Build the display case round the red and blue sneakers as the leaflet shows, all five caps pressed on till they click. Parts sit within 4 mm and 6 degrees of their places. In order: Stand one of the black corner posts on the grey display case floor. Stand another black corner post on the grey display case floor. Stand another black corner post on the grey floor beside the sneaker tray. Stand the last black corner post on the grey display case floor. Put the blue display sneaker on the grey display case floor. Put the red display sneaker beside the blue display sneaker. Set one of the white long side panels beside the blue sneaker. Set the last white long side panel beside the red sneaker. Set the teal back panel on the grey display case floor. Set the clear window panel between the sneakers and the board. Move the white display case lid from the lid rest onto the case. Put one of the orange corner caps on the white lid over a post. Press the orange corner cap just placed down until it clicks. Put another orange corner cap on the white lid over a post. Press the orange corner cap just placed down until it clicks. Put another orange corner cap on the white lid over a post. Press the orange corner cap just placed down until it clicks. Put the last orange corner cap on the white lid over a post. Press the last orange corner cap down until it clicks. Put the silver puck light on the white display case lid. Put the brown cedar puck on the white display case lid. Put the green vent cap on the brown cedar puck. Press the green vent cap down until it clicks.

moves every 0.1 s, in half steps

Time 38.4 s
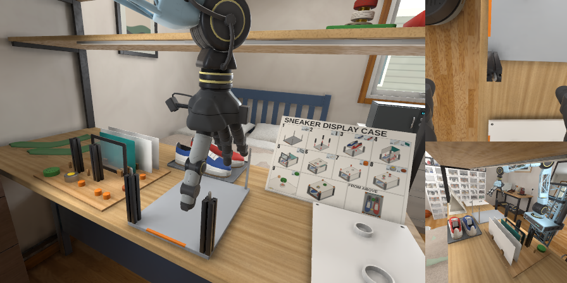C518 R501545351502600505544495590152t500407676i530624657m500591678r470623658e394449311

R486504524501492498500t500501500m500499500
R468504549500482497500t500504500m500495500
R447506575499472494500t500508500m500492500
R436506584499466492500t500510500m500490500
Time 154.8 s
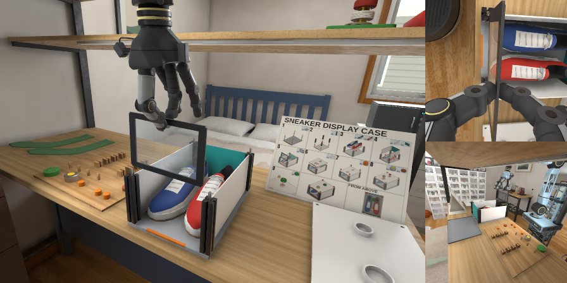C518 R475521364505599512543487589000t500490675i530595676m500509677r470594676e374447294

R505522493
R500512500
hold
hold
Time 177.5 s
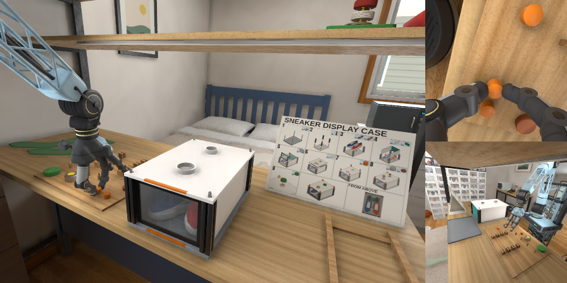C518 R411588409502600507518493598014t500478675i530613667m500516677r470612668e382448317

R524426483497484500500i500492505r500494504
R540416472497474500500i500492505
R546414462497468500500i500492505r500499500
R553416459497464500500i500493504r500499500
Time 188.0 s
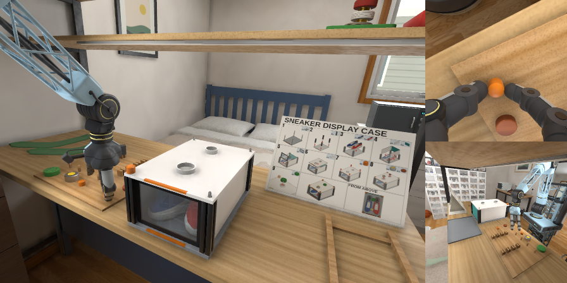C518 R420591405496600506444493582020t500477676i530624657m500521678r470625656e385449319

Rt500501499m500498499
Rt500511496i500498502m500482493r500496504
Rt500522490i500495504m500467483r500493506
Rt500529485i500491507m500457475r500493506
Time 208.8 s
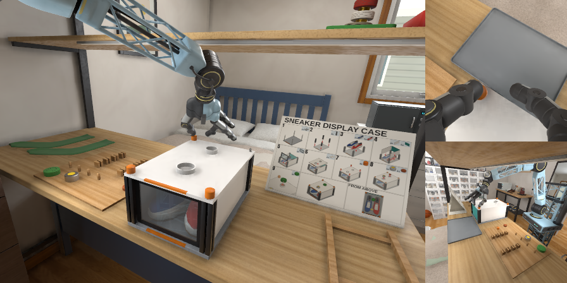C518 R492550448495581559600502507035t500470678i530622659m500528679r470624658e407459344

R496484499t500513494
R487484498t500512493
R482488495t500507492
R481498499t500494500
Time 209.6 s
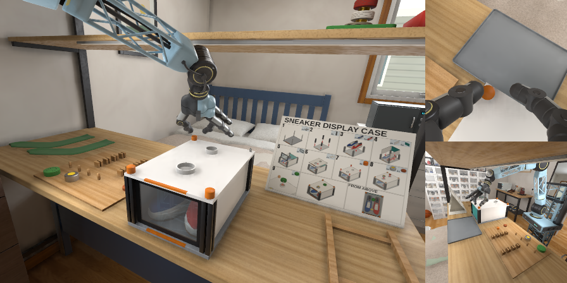C518 R489547448498581558600498506034t500471675i530622659m500528679r470624658e403457340

Rt500498501
R498498496t500501500m500498499r500501499
R484488489502498501500i500502498m500495499r500501500
R464476478504496501500t500505499i500499501m500491497r500496504
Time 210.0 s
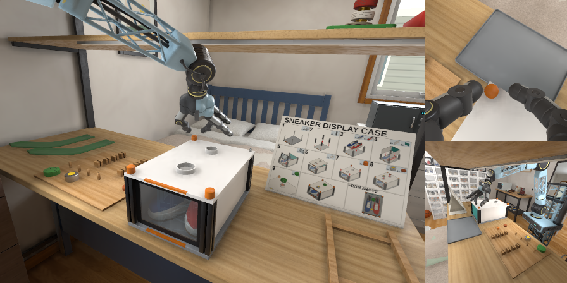C518 R487546447497581559600498507032t500471676i530622660m500526678r470625657e402456339

R439478462506490502500t500501500i500502498m500499500r500501500
R415490450508486503500i500504496m500502500
R403502447507484505500i500504496m500504501r500502498
R399506449507482505500i500504496
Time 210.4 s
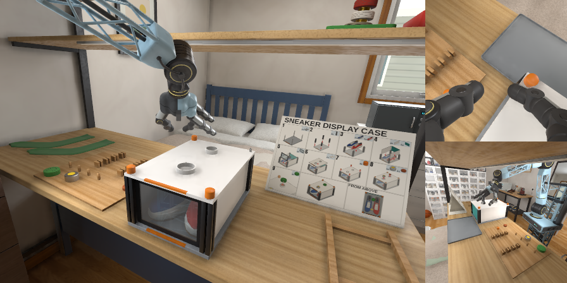C518 R469544437491577563599499516030t500472675i530622660m500525678r470623658e395451325

R395508458505480506500r500502498
R394512470504478505500i500505496
R397518494502474504500
R406528519498474503500i500503497
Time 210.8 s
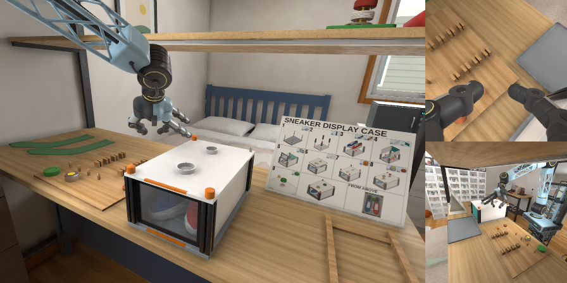C518 R448547434479575563595501531031t500472675i530625657m500526678r470623659e389448315

R429550538494480501500
R451572542492486497500
R474594530493496495500e511512561
R487606515493502495500
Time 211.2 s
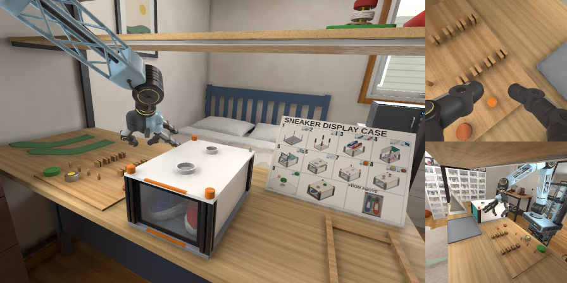C518 R439563441476578557592501538031t500472675i530625656m500526678r470623659e391450324

R494608498495508494500
R501602488495510494500
R501578484496510495500
R501556488498508496500
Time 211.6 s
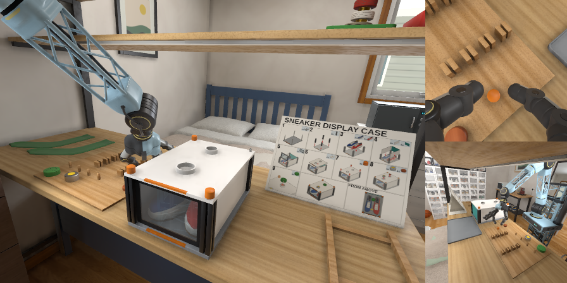C518 R439581439482581556594499533031t500472675i530625656m500526678r470623659e393452332

R500528493
hold
hold
hold
hold
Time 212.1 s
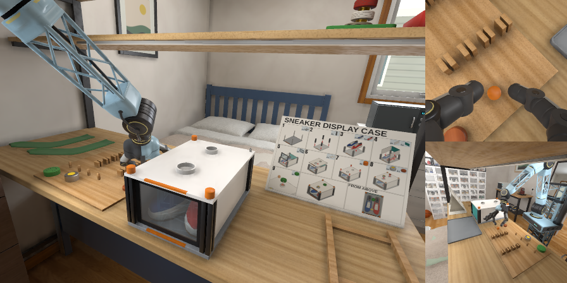C518 R439584438483581556595498532031t500472675i530625656m500526678r470623659e393452333

R500520500
R500538500
R500544500
R501530498
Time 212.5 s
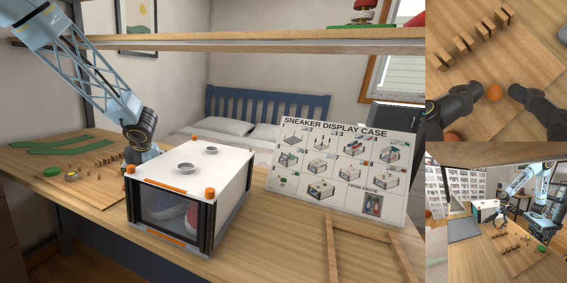C518 R439590438483581556595498532031t500472675i530625656m500526678r470623659e395454336

R501516498
hold
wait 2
Rt500508500m500492501
Rt500515500
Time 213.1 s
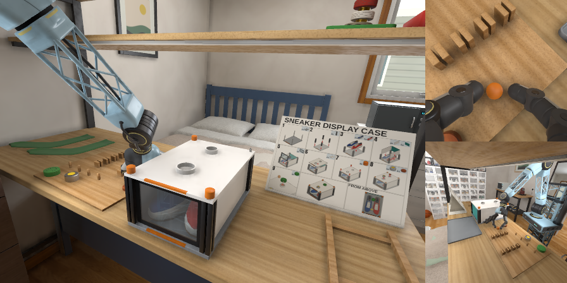C518 R439591438483581556595498532031t500472675i530625656m500526678r470623659e396454338

Rt500514502m500491501
Rt500514501m500491500
Rt500513499m500489498
Rt500512496m500487497
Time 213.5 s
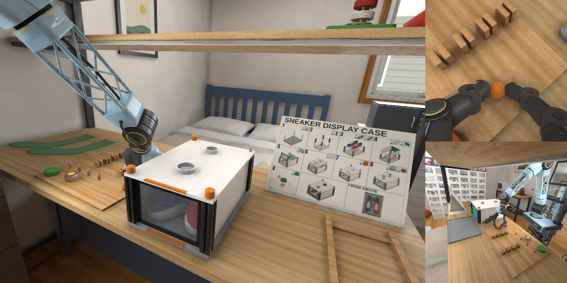C518 R439591438482581556595498532017t500481679i530625656m500521681r470623659e396454337

Rt500510493
Rt500503494
Rt500497495
Rt500496494
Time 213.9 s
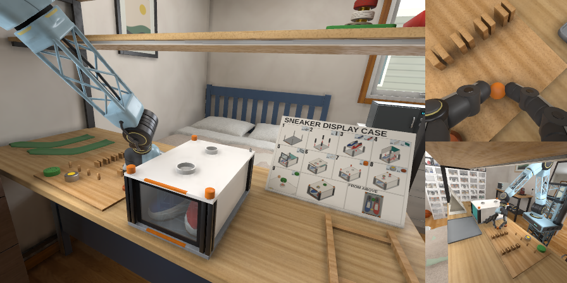C518 R439591438483581556595498532017t500480675i530625656m500520681r470623659e396454337

Rt500497495
Rt500500498
Rt500504502
hold
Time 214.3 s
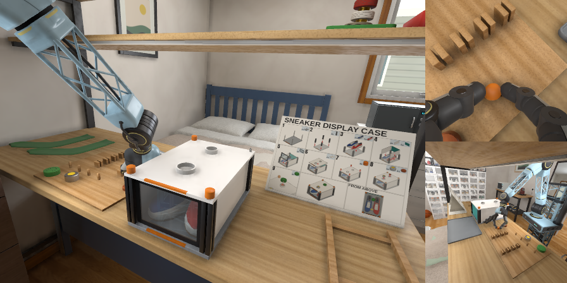C518 R439591438483581556595498532017t500474673i530625656m500515680r470623659e396454338

R498496499
R500476500
R500448503500498500500r500502498
R500416503500494500500
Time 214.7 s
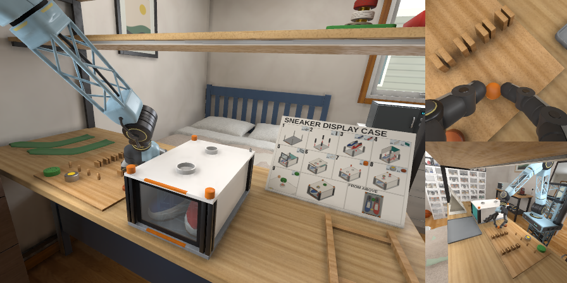C518 R439587438483581556595498532017t500475676i530625656m500516680r470623659e395453335

R501396506500488500500
R503386502502482501500
R507384497502480501500
R515392479503484502500
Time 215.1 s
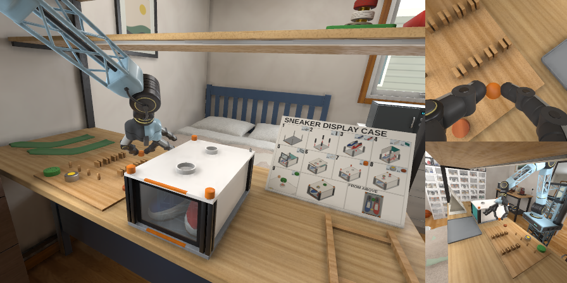C518 R439565439477581554591498542017t500475676i530625656m500516680r470622659e391450325

R523404457506490502500
R539422437508500503500
R555436429508508503500
R577454432507514505500
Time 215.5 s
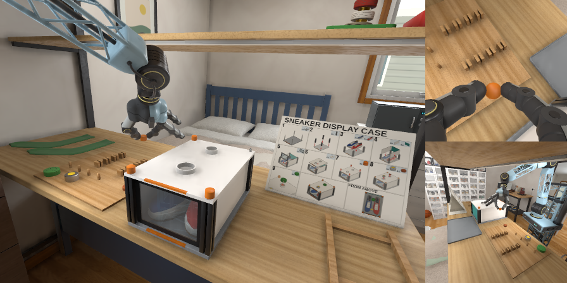C518 R446547427475578558590497543017t500475676i530625656m500516680r470622659e388448313

R592466442505518503500
R605478459502518501500
R613484472500518500500
R617492487498516499500
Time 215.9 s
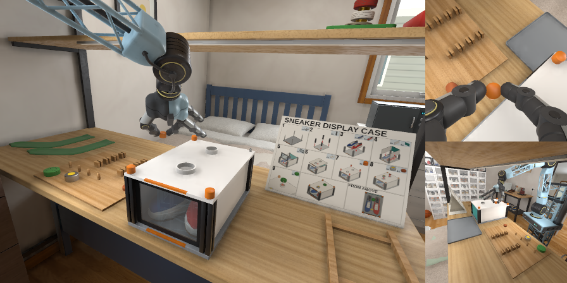C518 R467542418482576562595497531017t500475676i530625656m500516680r470622659e391448313

R618496495498516499500e540516558
R617496504498514499500
R617498507496514499500
R620500511496514499500
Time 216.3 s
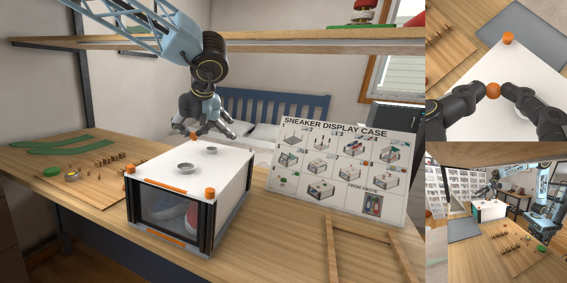C518 R491541417488578562598498522017t500475676i530625656m500516680r470622659e401452325

R617502514497514498500
R615504517497512498500
R616506516497512498500
R618508517497512500500
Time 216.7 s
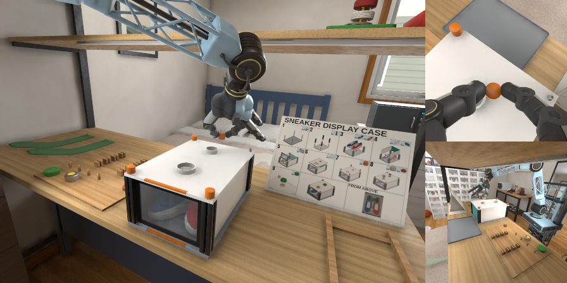C518 R515542420493580560599498514017t500475676i530625656m500516680r470622659e414459338

R613512520497512500500
R597518519498510499500e563548549
R575524516497508498500
R540526509
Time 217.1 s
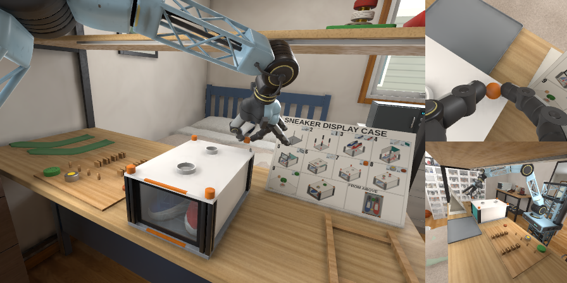C518 R535545423497581558600499507017t500475676i530625656m500516680r470622659e428469348

R515526503
R500516500
hold
hold
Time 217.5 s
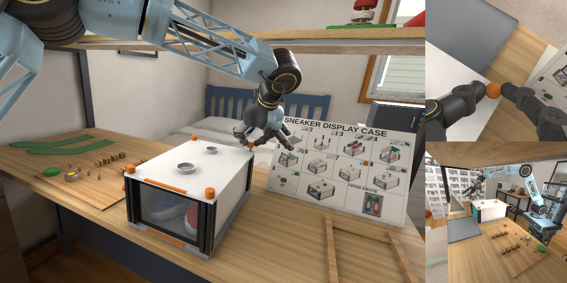C518 R537549423497582558600498507017t500475676i530625656m500516680r470622659e430471349

hold
hold
R501506498
R502512497
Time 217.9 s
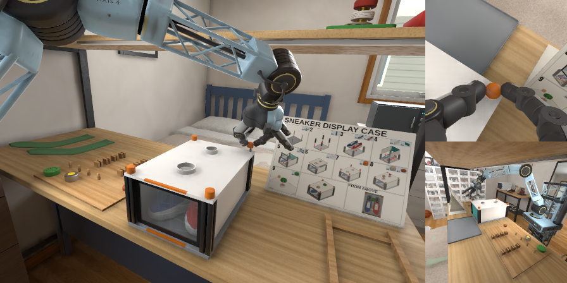C518 R537549423498581558600498507017t500475676i530625656m500516680r470622659e430471349

R502518497
R500518497
R498514499
hold
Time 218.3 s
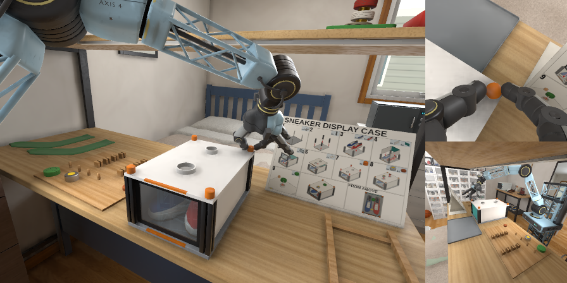C518 R537552423498581558600498506017t500475676i530625656m500516680r470622659e431471349

hold
hold
Rt500490500m500509500r500502498
Rt500484499m500508498
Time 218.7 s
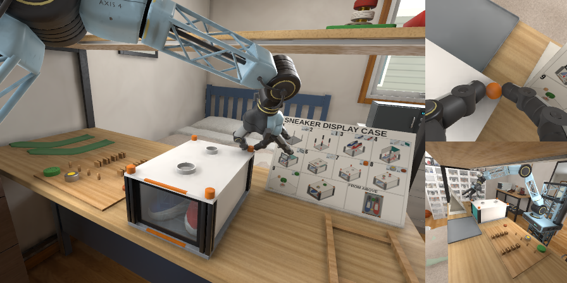C518 R537552423498581558600498506023t500472676i530625656m500519680r470622660e431471349

Rt500483499
Rt500494500m500509500
Rt500504500m500506500
Rt500508501
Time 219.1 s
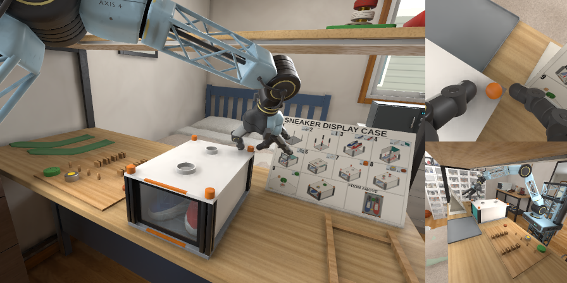C518 R537552423498581558600498506040t500464675i530625656m500528679r470621660e431471349

hold
hold
hold
hold
R500488500
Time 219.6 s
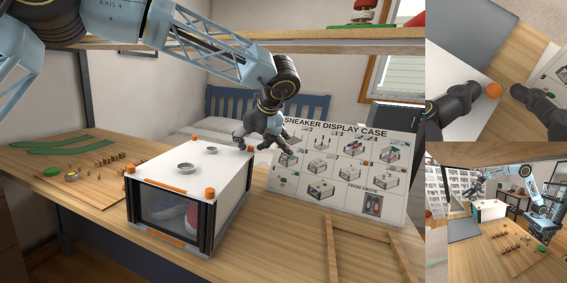C518 R537552423498581558600498506036t500469676i530625656m500528678r470621660e431471349

R500476500
R500472500
R503480500
R518490503
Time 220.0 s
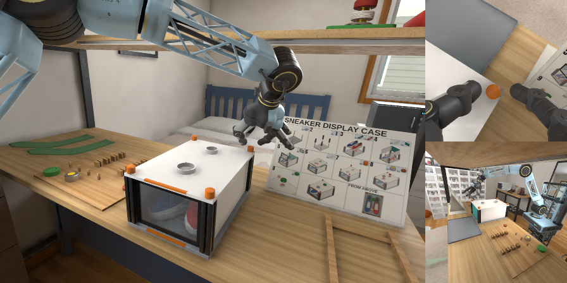C518 R537548423498582558600498506036t500469676i530625656m500528678r470621660e430470349

R534496504
R538508505
R529516503
R514520505
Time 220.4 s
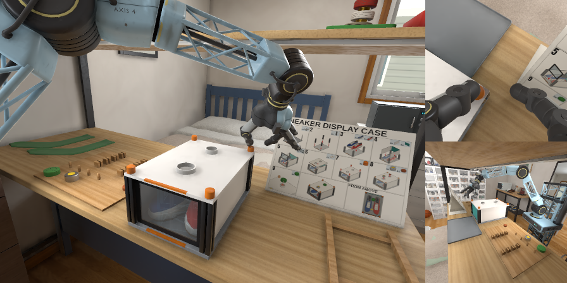C518 R543548424497581558600499507038t500467676i530625656m500528678r470621660e436475350

R505528503t500503499
R504536505t500507499
R504536505t500509499
R505536503t500511499
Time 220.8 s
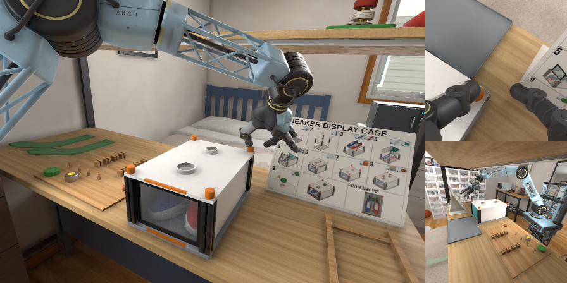C518 R543550424496581559600500507037t500468675i530625656m500528678r470621660e437475351

Rt500512499
R508534503499502494500t500512500
R509530504t500512500
R510518502
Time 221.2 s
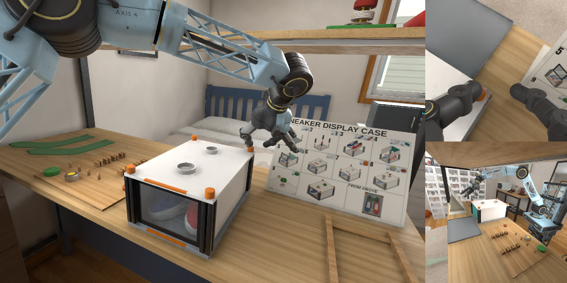C518 R542550424495581559600501507035t500470676i530625656m500528678r470621660e437475351

R510504500t500511500e489496505
R501492498t500510499e482490502
R492484497t500511497
R483484496t500510495
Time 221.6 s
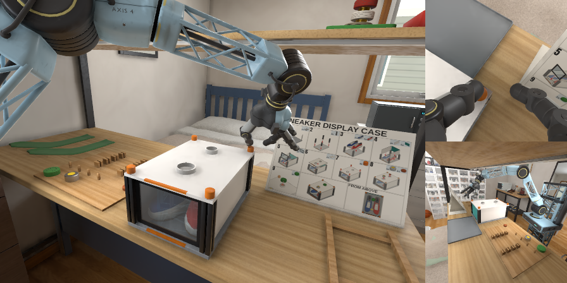C518 R542548424497581558600499506033t500472678i530625656m500528678r470621660e435474351

R477488494t500506494
R481496499t500496499
Rt500492502
R499502502t500492503
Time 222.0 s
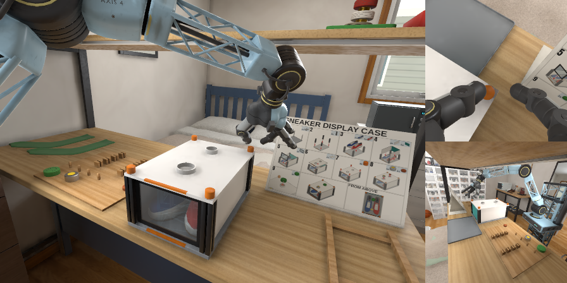C518 R539547423498581558600498506030t500475674i530625656m500528678r470621660e431472349

hold
Rt500497501
R490494493t500496501m500503500r500505496
R470484487498500499500t500493500m500506500
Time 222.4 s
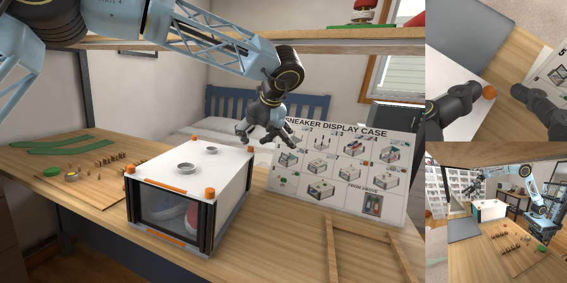C518 R538547423498581558600498506037t500469676i530625656m500530678r470623659e431471349

R443478477496500499500t500490500m500509500r500503497
R414486469492500497500t500491500m500508500
R396498464490500498500
R387502462490500498500
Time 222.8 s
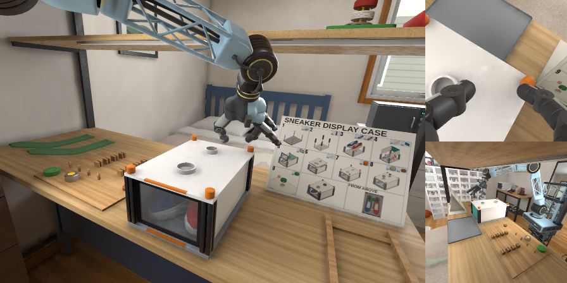C518 R520544417500584555600496506054t500460676i530625656m500538678r470624657e417461342

R389504466488500499500t500498500
R388506468487500498500
R386506471487500498500
R384506474487502498500
